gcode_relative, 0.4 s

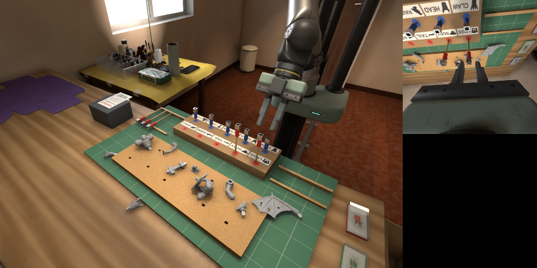R 647 28 174, 50 -3 -86, 7 100 0, 25. Base. Camera 1122 138 491, -66 -44 -61, -56 83 0

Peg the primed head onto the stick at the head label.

G91 G1 X13.7 Y-9.8 Z-1.1 A-1.1 B-1.4 C1.0 S17.4
